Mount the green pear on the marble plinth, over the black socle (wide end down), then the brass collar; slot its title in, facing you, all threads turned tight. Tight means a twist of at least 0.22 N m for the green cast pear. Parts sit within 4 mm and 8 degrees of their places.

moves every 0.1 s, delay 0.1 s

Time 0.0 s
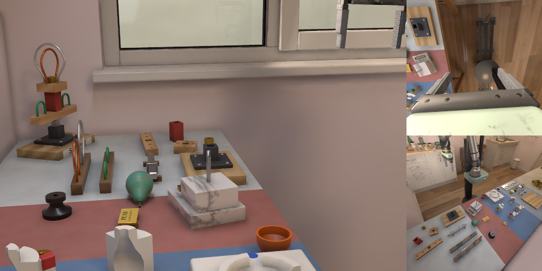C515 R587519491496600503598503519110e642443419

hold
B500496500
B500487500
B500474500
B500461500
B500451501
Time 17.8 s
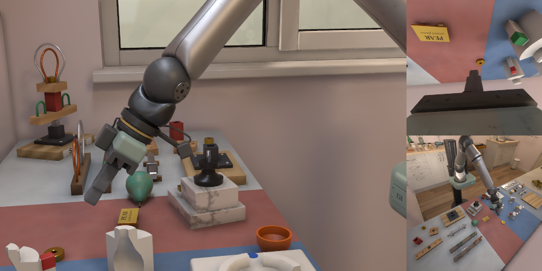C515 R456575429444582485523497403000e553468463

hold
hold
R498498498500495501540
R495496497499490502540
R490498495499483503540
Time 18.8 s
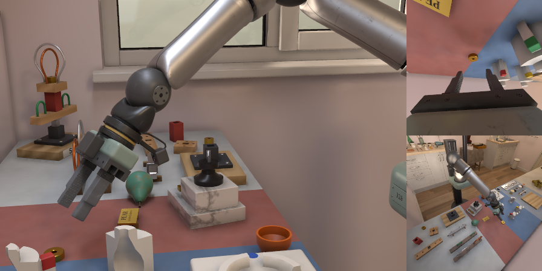C515 R448578423448575459561500421054e545490491

R496508496
R499503498
hold
hold
hold
R497508498
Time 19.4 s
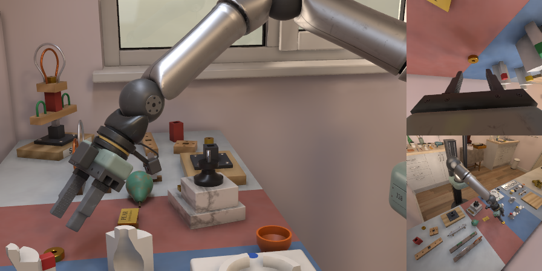C515 R447580422448575458563500422054e543493491

R493517496500500501500
R491521494
R491520494
R492519494
R494516495
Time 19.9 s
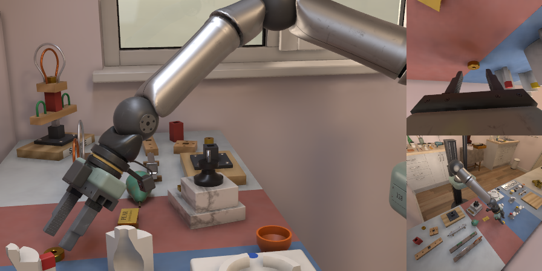C515 R443590419448574458563500422054e538500486

R496508497
hold
R500500500
hold
hold
R500500500500500500460
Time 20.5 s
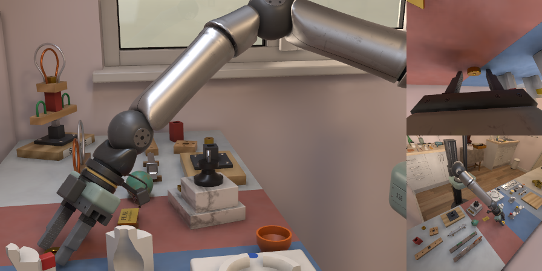C515 R442593418447574458563501422054e537502485

R500500500500500500460
R500500500500500500460
hold
R503494502500502499500
R508483505500505498500
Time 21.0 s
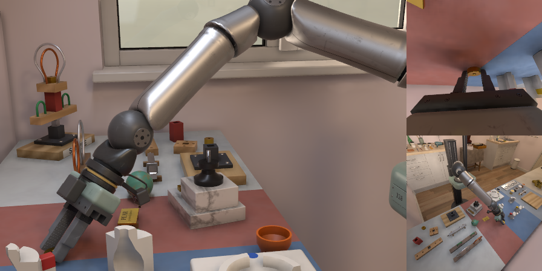C515 R442592419447574459562500421031e537500485

R516474510501511496500
R525471516502517493500
R531471520502522493500
R535473523503525493500e535443454
R536474524503527494500
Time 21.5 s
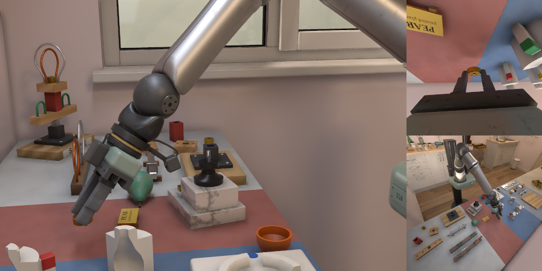C515 R456577427445581479532497405031e551471467

R537476526503528495500
R537478525502527497500
R537479525502527498500
R537480524503528499500
R538481524503528501500
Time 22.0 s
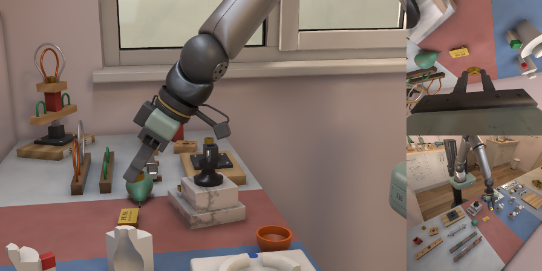C515 R476565441447584511481500402031e573454445

R539482525504528502500e533485479
R540484526504528503500
R537487525504527505500
R534490521504524506500
R529493518504520505500
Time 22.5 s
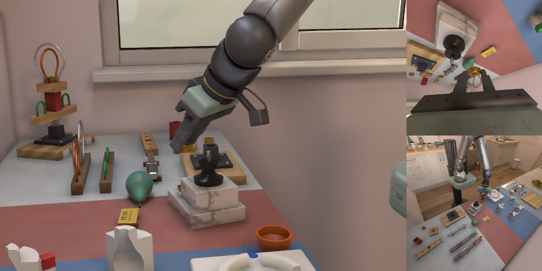C515 R497557455453578541436502424031e588447437

R523498515503516504500
R516502511503511503500
R509505506502506502500
R504505502
R502503500500501500500
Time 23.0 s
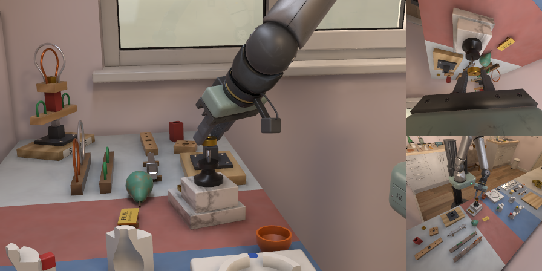C515 R505558460458574552423500436031e590447435

hold
hold
hold
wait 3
R499504500501500501500
R499508500502500501500
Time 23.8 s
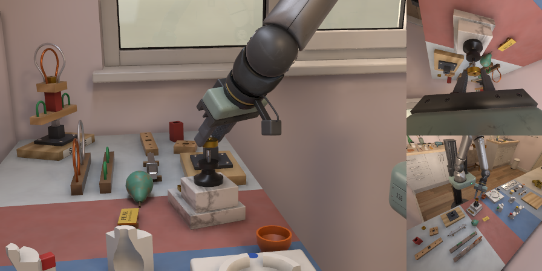C515 R505558460458574552422500437031e589447434

R500511500
R500511500
R500514499
R500514499
R501509499
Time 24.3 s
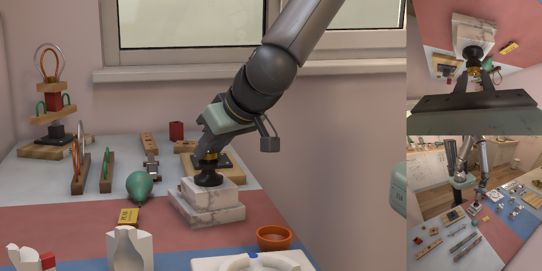C515 R504565460457573554422501437031e585451429

hold
hold
hold
hold
R500500500500500500500
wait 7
R500500500500500500540
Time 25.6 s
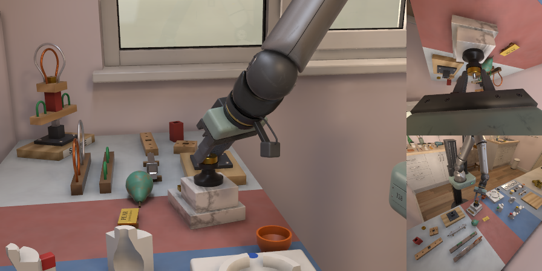C515 R504566460457573554422501437031e584451429

R500500499500500500540
R500500499500500500537
hold
hold
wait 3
R499498499
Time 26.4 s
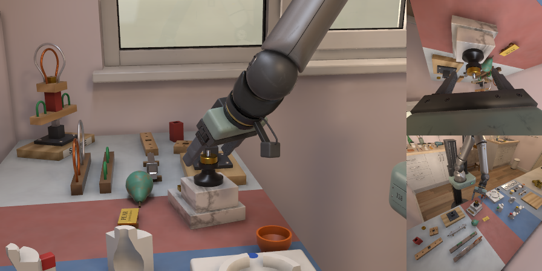C515 R504566460457573554422501437082e584451429

R498489497499502499500
R494481498499505499500
R482484504499511500500
R469494511498516499500
R461505517498519499500
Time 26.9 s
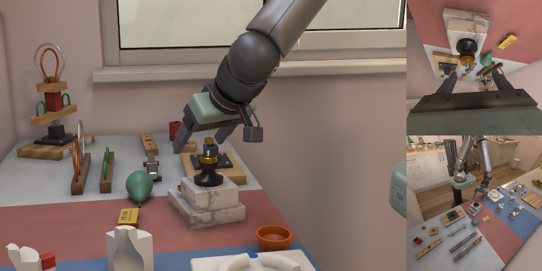C515 R496559461467575558413500450082e580452431

R458512520499519500500
R458518521500518500500
R461522522500517500500
R467524521500514500500
R474523519501510501500
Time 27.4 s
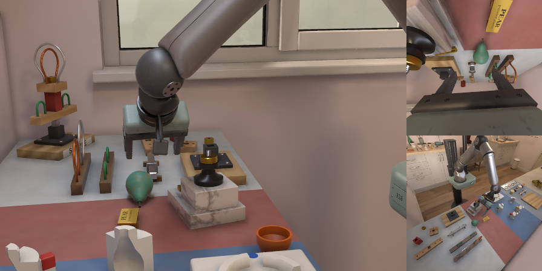C515 R475570473489575565402501482082e554472430

R483520515501506501500
R490516510500503501500
R496508505
R499502501500500500500
hold
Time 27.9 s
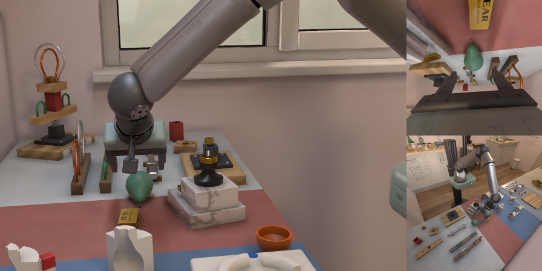C515 R470577477492575566401500488082e547480431

hold
hold
R500508505501501501500
R499517510
R499522511
R499523512
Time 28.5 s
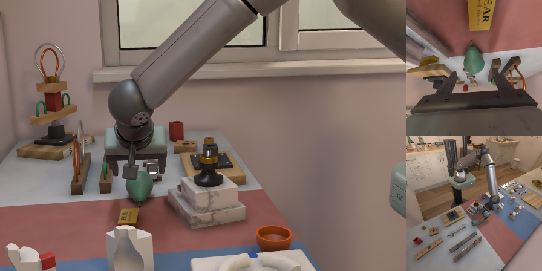C515 R469581480493574567401500489082e545484431

R499521510
R499518508
R500510504
hold
hold
